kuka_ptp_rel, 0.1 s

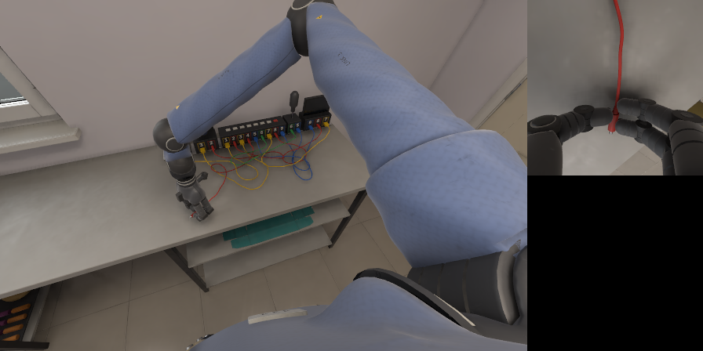R joints 101 11 -120 111 -57 2 -29, 604 85 16, -5 6 -100, -80 -60 0, 3, tips 0 -14 159, 15 12 160, -15 11 160. Torso joints 756. Base. Head -19 49. Camera 132 -28 708, 62 -21 -76, -32 -95 0

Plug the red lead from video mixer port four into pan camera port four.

PTP_REL {A1 0.23, A2 0.06, A3 0.19, A4 0.12, A5 -0.15, A6 0.22, A7 0.10}
GRIP(0.0)
